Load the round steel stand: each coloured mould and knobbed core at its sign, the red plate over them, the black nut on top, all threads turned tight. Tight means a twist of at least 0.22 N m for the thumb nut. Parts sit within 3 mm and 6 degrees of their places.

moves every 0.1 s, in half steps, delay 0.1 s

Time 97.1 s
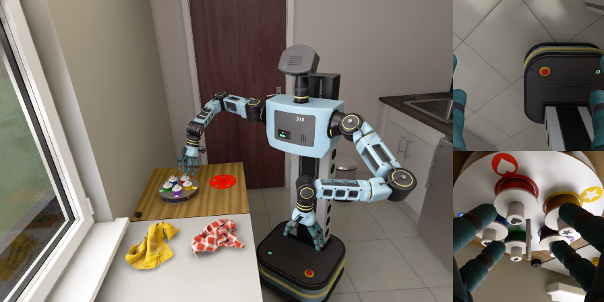C525 R440668567466592478555500416052t519465631i519534631m481532631r481468631e487604649 L558692462500600500424500566112t519566631i519434631m481434631r481566631e634637458

R560506522498618501500i500501500
R557506521500620500500
R557506521500620500500m500501500
R557508521502620499500
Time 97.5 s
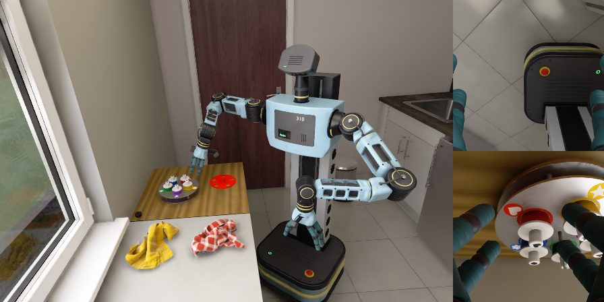C525 R449669571460592503490499401054t519465631i519535631m481534631r481466631e482605644 L558692462500600500424500566112t519566631i519434631m481434631r481566631e634637458

R558510522503618501500
R560510522503618501500
R564512520502618499500
R567512519502618499500
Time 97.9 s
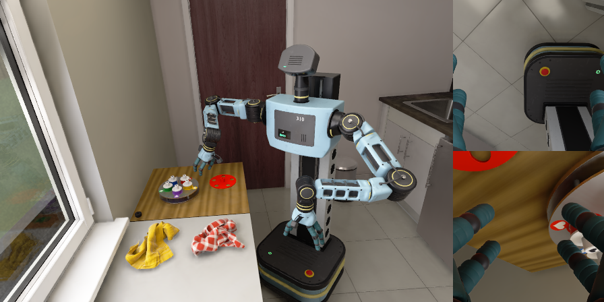C525 R459671576471591528429499429054t519465631i519535631m481535631r481466631e474607635 L558692462500600500424500566112t519566631i519434631m481434631r481566631e634637458

R571514517502618499500
R573516517502616499500
R577520515501610497500
R576524513501596497500
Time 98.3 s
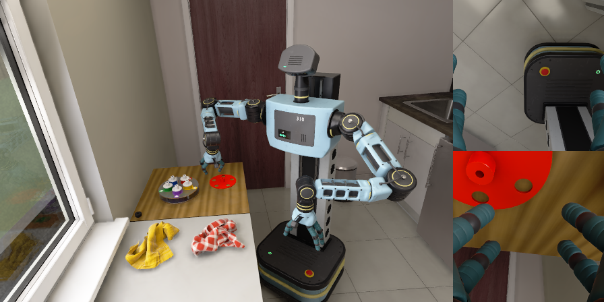C525 R471674579494591540401499488054t519465631i519535631m481535631r481466631e471608631 L558692462500600500424500566112t519566631i519434631m481434631r481566631e634637458

R565528511499566498500
R549528509500536500500
R530522505
hold
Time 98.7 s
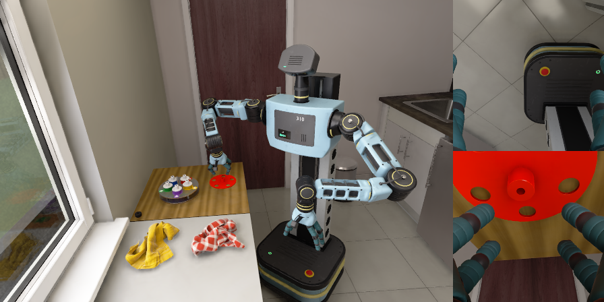C525 R480679580506591540401500517054t519465631i519535631m481535631r481466631e471609632 L558692462500600500424500566112t519566631i519434631m481434631r481566631e635637458

R507504502
hold
hold
hold
R501510502t500512500i500488500m500488500r500512500
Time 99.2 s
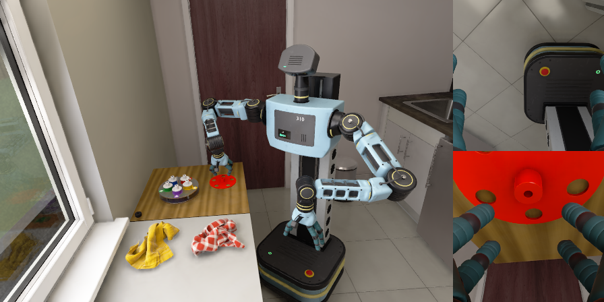C525 R481679580507591540401500517054t519465631i519535631m481535631r481466631e471609632 L558692462500600500424500566112t519566631i519434631m481434631r481566631e634637458

R501522504
R501530504t500512500i500488500m500488500r500512500
R503532501t500512500i500487500m500487500r500513500
R501526502t500504499i500494498m500494498r500507498
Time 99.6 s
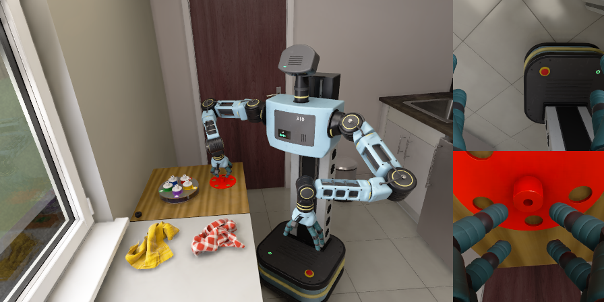C525 R481684581507591540401500517026t519479631i519522631m481522631r481479631e471610631 L558692462500600500424500566112t519566631i519434631m481434631r481566631e634637458

R501518502t500504500i500495500m500496500r500505500
R501510502t500504499i500494498m500494498r500506498
Rt500510497i500486495m500487495r500513495
R503502501t500515494i500478491m500479491r500520491
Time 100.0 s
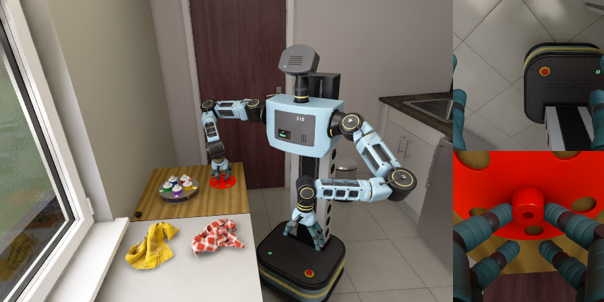C525 R481686581507591540401500517019t518482631i519518631m481513629r481487630e471610631 L558692462500600500424500566112t519566631i519434631m481434631r481566631e634637458

Ri500478491r500517492
Rt500515495i500477491
hold
R497492499
R488476496t500514494i500477490
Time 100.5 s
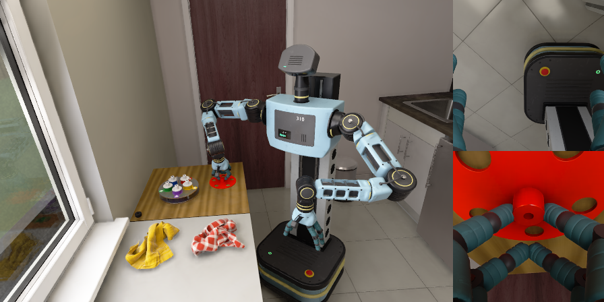C525 R481686581507592540401500517018t518483631i519517631m481506626r481494627e471610631 L558692462500600500424500566112t519566631i519434631m481434631r481566631e634637458

R468456489500496500500
R441436480500486500500
R420426471500474500500
R406424468500464500500
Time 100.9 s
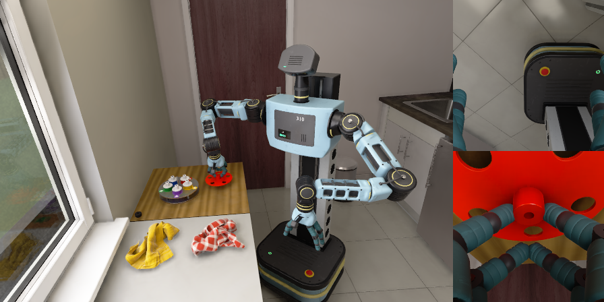C525 R472677578504592540401500511018t518484630i519517631m481506626r481494627e470609630 L558692462500600500424500566112t519566631i519434631m481434631r481566631e634637458

R400426464500456500500
R396428463500450500500
R395432461501448502500e480488465 Le500502500
R393436462501446502500e481486462
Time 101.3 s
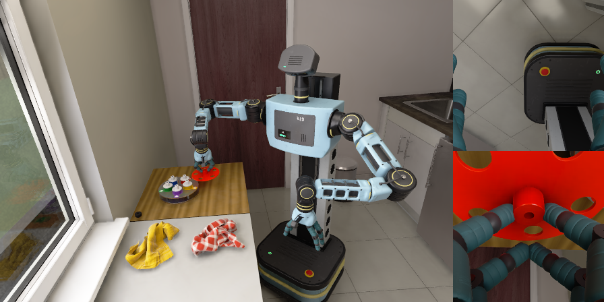C525 R455665571494592540401501484018t518484630i519517631m481506626r481494627e468608625 L558692462500600500424500566112t519566631i519434631m481434631r481566631e635637458

R390442461501448502500e480486460
R386448461501450502500
R388464460501458502500
R393486462500466504500
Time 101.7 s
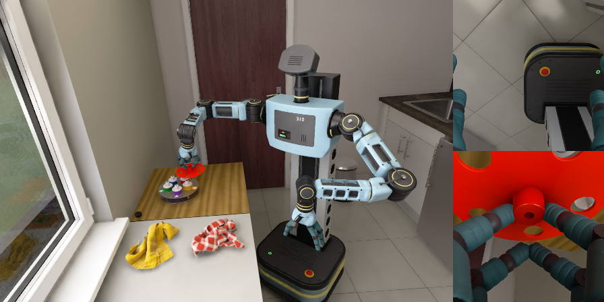C525 R436657565484592537410501457018t518484630i519517631m481506626r481494627e464606619 L558692462500600500424500566112t519566631i519434631m481434631r481566631e635637458

R415506469500476504500
R445526481
R472528489
R490520495
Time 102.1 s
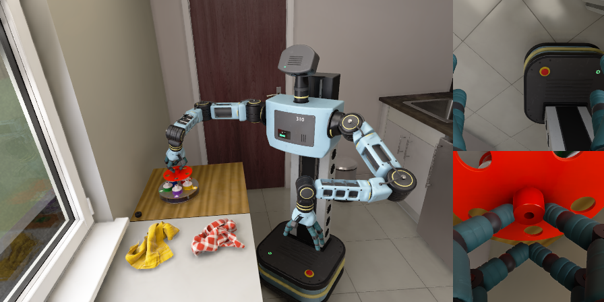C525 R424659560480591535414501448018t518484630i519517631m481506626r481494627e463606613 L558692462500600500424500566112t519566631i519434631m481434631r481566631e635637458

hold
hold
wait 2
R501502502
R501506502500496500500
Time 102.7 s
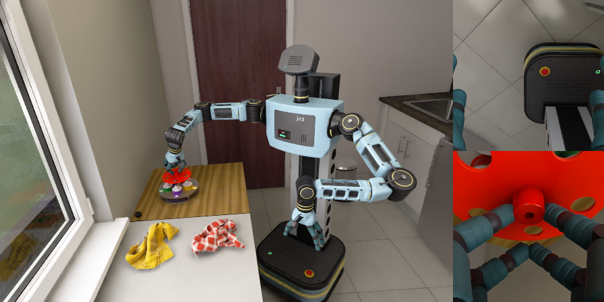C525 R424661560479591535415500448018t518484630i519517631m481506626r481494627e463607613 L558692462500600500424500566112t519566631i519434631m481434631r481566631e635637458

R501508502
R503510501
R502512499
R502512499
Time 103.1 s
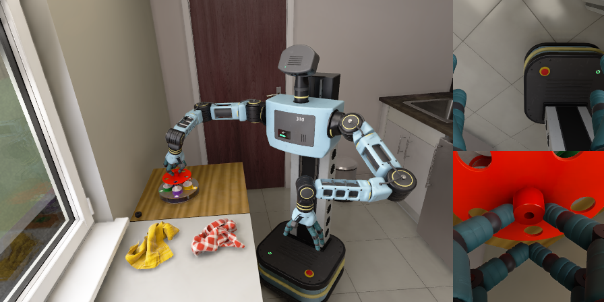C525 R424662560478591534415500447018t518484630i519517631m481506626r481494627e463607613 L558692462500600500424500566112t519566631i519434631m481434631r481566631e635637458

R502512499
R503512501
R503512501
R503512501
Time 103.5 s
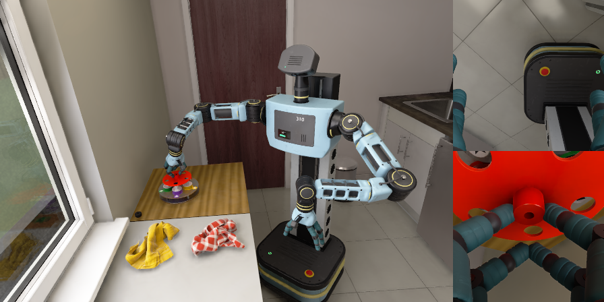C525 R424665560478591534415500447018t518484630i519517631m481506626r481494627e463608613 L558692462500600500424500566112t519566631i519434631m481434631r481566631e635637458

R503510501
R503510501
R503510501
R503512501
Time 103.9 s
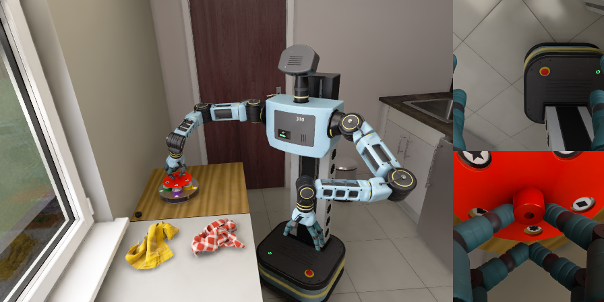C525 R424667560478591534415500447018t518484630i519517631m481506626r481494627e463608613 L558692462500600500424500566112t519566631i519434631m481434631r481566631e635637458

R502512499
R502512499
R502512499
R503512501
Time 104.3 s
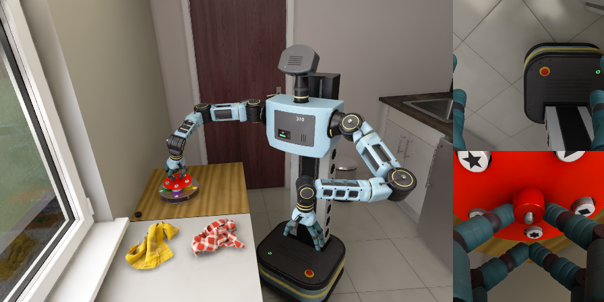C525 R424670560478591534415500447018t518484630i519517631m481506626r481494627e462609612 L558692462500600500424500566112t519566631i519434631m481434631r481566631e635637458

R503508501
R503504501
hold
hold
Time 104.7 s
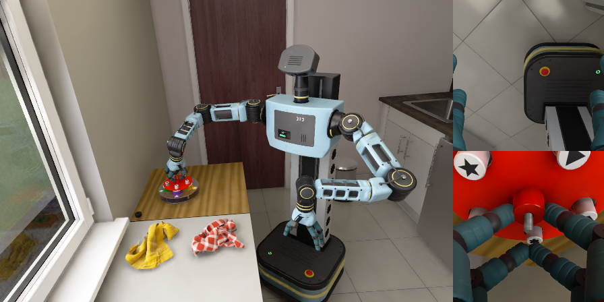C525 R424671560478591534415500447018t518484630i519517631m481506626r481494627e462609612 L558692462500600500424500566112t519566631i519434631m481434631r481566631e635637458

hold
Rt500507498i500488496m500495498r500505498
R501496502t499500500i500501500m500501500r500501500
R501494502t500498500i500502500m500502500r500498500
R503488501t500496500i500504500m500504500r500496500
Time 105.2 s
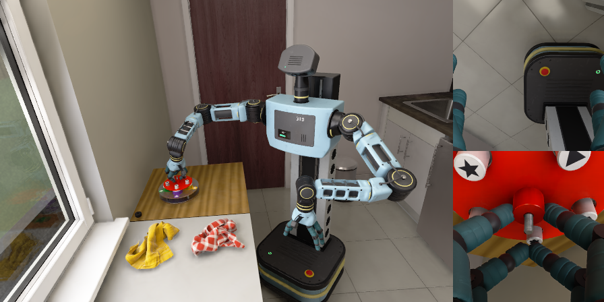C525 R424671560478591534415500447020t518482631i519519631m481507627r481494627e462609612 L558692462500600500424500566112t519566631i519434631m481434631r481566631e635637458

R503472501t500490500i500510500m500513502r500485502
R502452499t500482500i500516499m500523503r500476503
R502430499t500487500i500513499m500522503r500478503e498480501
R503416501i500508500m500516502r500484502e498476501
